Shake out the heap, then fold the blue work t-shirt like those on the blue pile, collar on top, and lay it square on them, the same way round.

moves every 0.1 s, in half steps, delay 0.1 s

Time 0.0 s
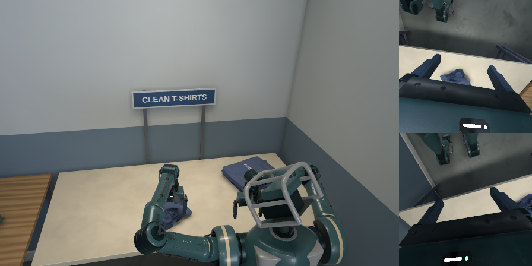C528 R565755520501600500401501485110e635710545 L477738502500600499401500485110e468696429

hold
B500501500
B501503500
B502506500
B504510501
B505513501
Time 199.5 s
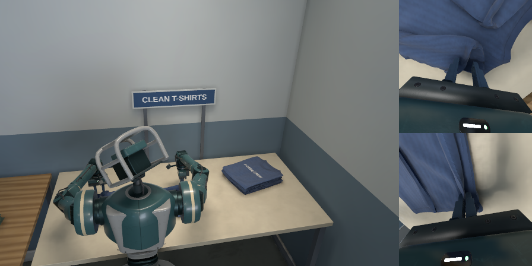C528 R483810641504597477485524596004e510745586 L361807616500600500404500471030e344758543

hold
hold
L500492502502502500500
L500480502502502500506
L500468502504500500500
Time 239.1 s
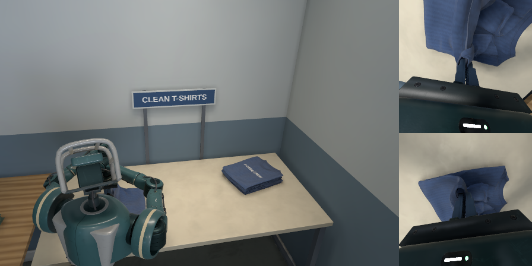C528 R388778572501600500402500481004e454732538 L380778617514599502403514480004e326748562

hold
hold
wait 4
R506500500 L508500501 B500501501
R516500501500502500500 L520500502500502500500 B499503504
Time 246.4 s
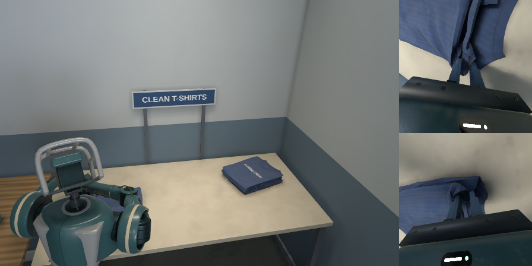C528 R357807570504600502402504482020e424746539 L350807616546588507413547483020e300764541

R464496495500500524500 L464494495
R470494496500498522500 L474492496500500504500
R480492498503498518500 L482488497499500508500
R484484499503500512500 L488480497497500512500
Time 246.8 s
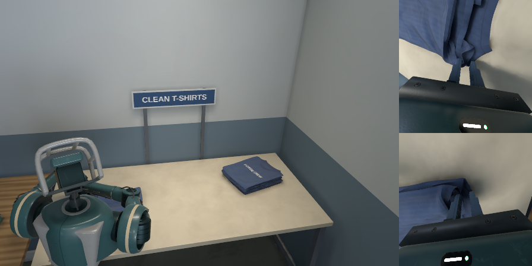C528 R350806569488599502402489481020e426748539 L343805615545589507412545483020e296763540

R488474497501500508500 L490474497497500514500
R490464497501500508500 L492466497497500516500
R494458500501500508500 L492462495497500516500
R494454500501500508500 L494458496497500516500
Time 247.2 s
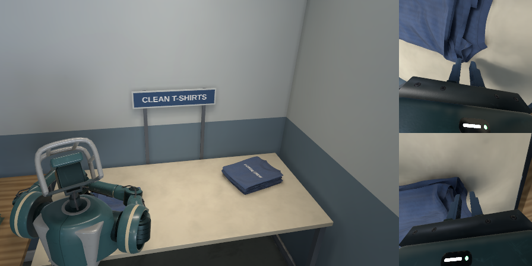C528 R348800568481598504403482481020e429747540 L341799614535594506408535482020e296760541

R496456500 L494460498497500514500e497472512
R498466500500500504500 L498468498499500510500
R498476500 L498478498500500506500
R500488500500500502500 L500490498
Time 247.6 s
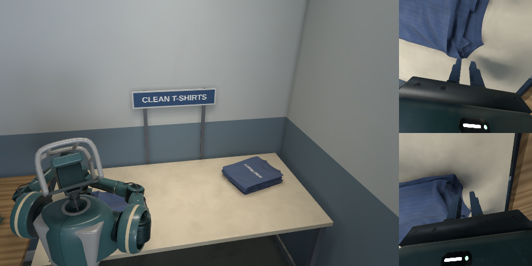C528 R347792568477597505404478481020e431743541 L340792614526596505405526482020e296755544

hold
hold
hold
hold
R512494501500502498503
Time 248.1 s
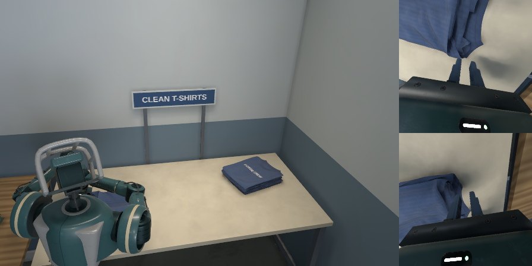C528 R347791568476597505404478481020e431743541 L340791614526597504405526482020e296754544

R528488502502502498507
R546478506502504496500
R560472507502506494507
R572466508505506492500
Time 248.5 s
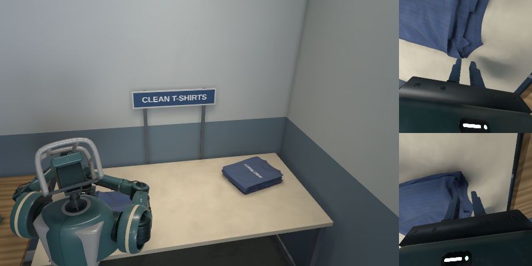C528 R355787569479598507403480483031e436742543 L340791614526597504405526482020e296754544

R583462510505506492506
R587460511505508492500
R587460511505508490507
R585460511505508490500
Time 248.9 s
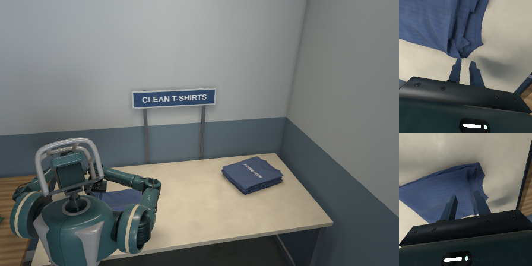C528 R372779571485598512402486488045e451737545 L340791614526597504405526482020e296754544

R585460513505508492503
R587462513503510492500
R587460513503512492500
R585460513502512494500e557488486
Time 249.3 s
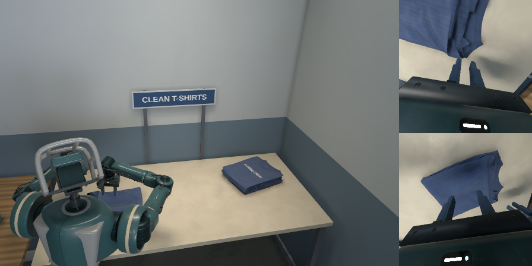C528 R391770574491598516400492494050e465732544 L340791614526597504405526482020e296754544

R585460513502514496503e560490483
R585462515502516496500e560480481
R585460515504516496500e560474479
R585460515504514496500e556468474
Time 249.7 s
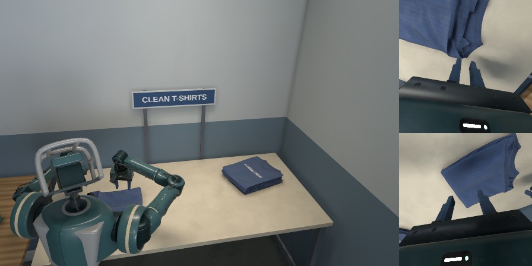C528 R410762576496598519400495505053e478728540 L340791614526597504405526482020e296754544

R585458513502514496500e556460470
R585460515502516496500e550466470
R585460515502516496503e546478470
R585460515504514496500e545468465
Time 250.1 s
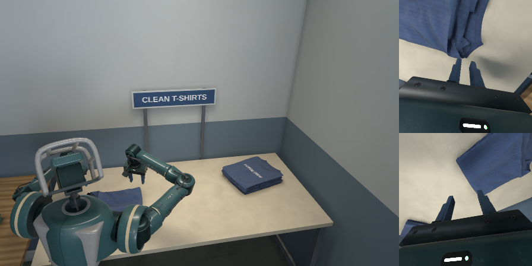C528 R429753579501598521401497516055e491721534 L340791614526597504405526482020e296754544

R585462513504514496500e545462461
R585462513502516498500e539474465
R587462515502516498503e535482467
R587464515504516496500
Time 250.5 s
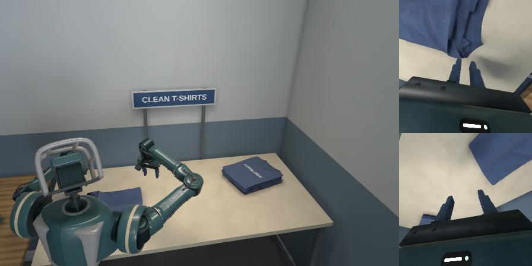C528 R448744582505597523404498527059e500715526 L340791614526597504405526482020e296754544

R587466513504516496500
R587466513504514496500
R589468513504514496509
R589470513504512496500
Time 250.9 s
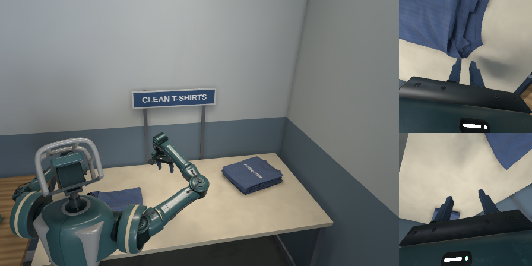C528 R467737585510596526407499538064e506712519 L340791614526597504405526482020e296754544

R589472513504510496507
R589472513504510496500
R589470511506510494507
R590472509506508494500
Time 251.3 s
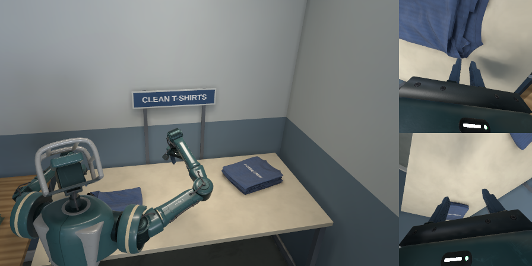C528 R486730588514595528411500545079e511711513 L340791614526597504405526482020e296754544

R590474509506508496506
R592474509506510496500
R592474507506510496507
R592476505504508496500
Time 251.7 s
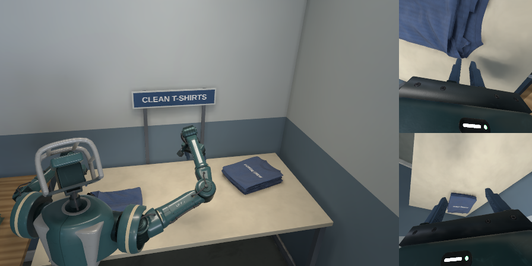C528 R506724589518593531414500551092e513710509 L340791614526597504405526482020e296754544

R592476505506508496507
R592478507506510494500
R592478507506510494505
R582480506504508496500
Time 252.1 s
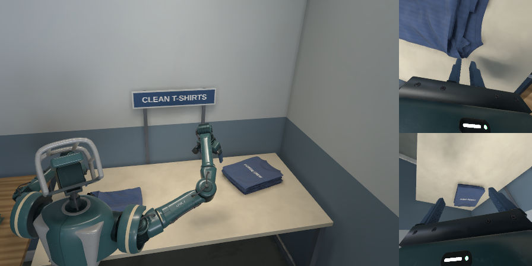C528 R526719591523592533418500557106e514708507 L340791614526597504405526482020e296754544

R572484504504506496503
R554488502504506496500
R536492503
R518496503
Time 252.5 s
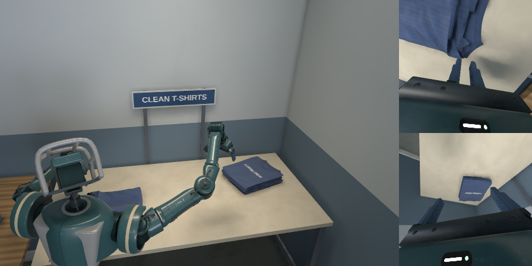C528 R541716591526590535420500560110e512705509 L340791614526597504405526482020e296754544

hold
hold
hold
R488508499
R474516498498496502495 L502498500500500502503
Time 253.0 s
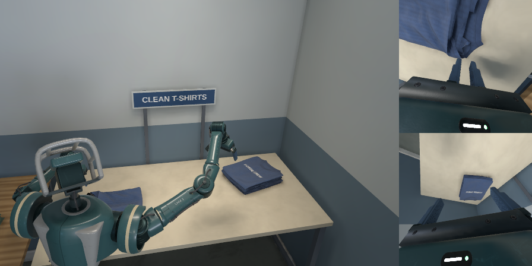C528 R542716591526590535420500560110e511704509 L340791614526597504405526482020e296754544

R458526497496492502500 L504498500
R442534496496490504491 L504498500500500502500
R428542494494488504500 L504498498498500504500
R420546494492486503496 L506496498498498504504
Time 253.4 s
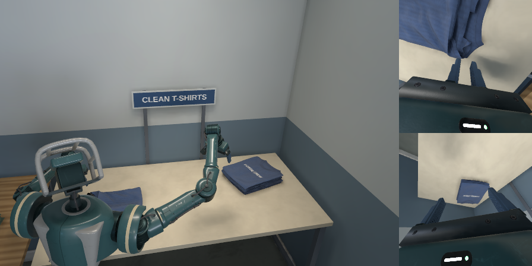C528 R533721591524591534418500557100e514708507 L341790614525597504405525482023e296754545

R418548494492486503500 L508498501500498504500
R416548494492486505495 L508498501500500504503
R416548494492486505500 L510498499500500504500
R416548494492486505495 L510498499500498504500
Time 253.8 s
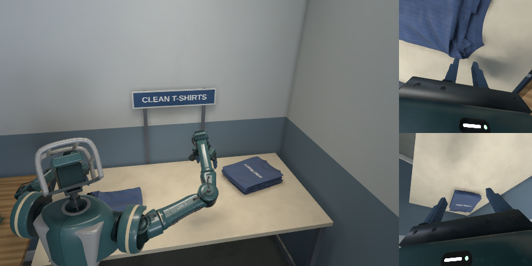C528 R515731589518593531412501548091e516713506 L342790614521598503404522481030e298753546

R416546494492486503500e495508512 L510498501498498504500
R416544494492486503495e493506513 L510498501498500504505
R414544493492486505500 L510500501500500504500
R414546491492484505496 L510500501500500504500
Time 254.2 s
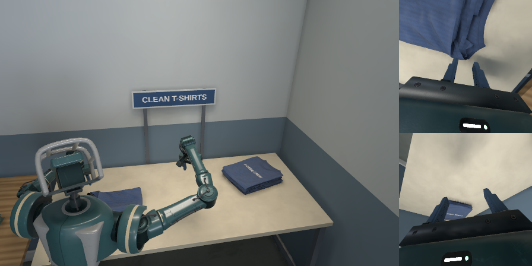C528 R497741588513595527408502538081e515716508 L345789614519598503404519480035e300753548

R416544492492484503500 L512500501
R415544489492486503495 L512500501500498504504
R415542489492486505500 L512500501500498504500
R414542491492486505497 L512500501498498504500
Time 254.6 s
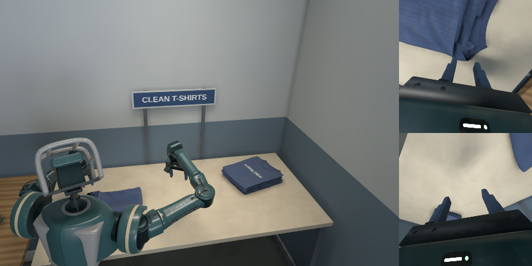C528 R479751586508597522404501528072e513719513 L347789614516599503403516479039e302753549

R416540492492486503500 L512500501498498504500
R415540489494486504500 L514500501500500506503
R415540489494486504500 L514502501500500506500
R415540489494484506495 L514502503498498506500
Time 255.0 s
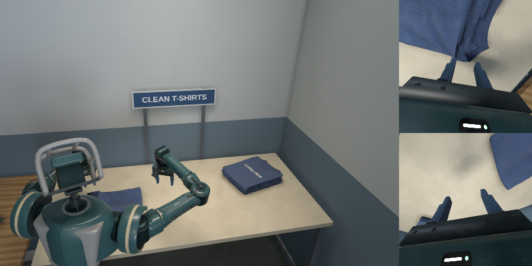C528 R460760584503599517402500517069e507722520 L350789614512599502403512478042e305752550

R414540491496484506500 L514502503498496506500
R414538491496486504500 L516502503500498506500
R413538489494486504500 L518502501500498506500
R413538489494486506496 L516504501500498506503
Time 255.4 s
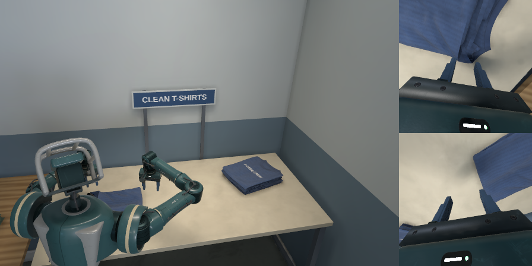C528 R441769582498599513400497506064e499726527 L353790614508600501403508477042e309752552

R415538489496484506500e455512531 L518504501498498506500
R415536489496484504500 L518504503498498506504
R413534489496486504500 L520504504500498506500
R411536487494486506495 L520504504500498506500
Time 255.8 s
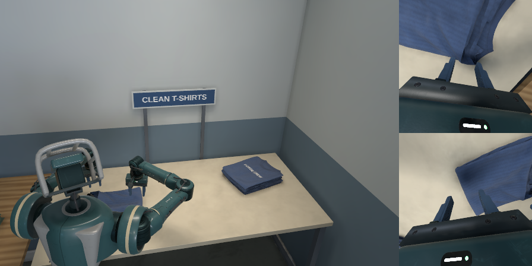C528 R422777580494600508400494495060e489729535 L357791615503600500403503475046e313752554

R413536487494484506500 L522504502500498506500
R413534487496484504500 L522504504498498506500
R413534487496486504500 L522506504498498506500
R413534487496486504496 L520506504500498506503
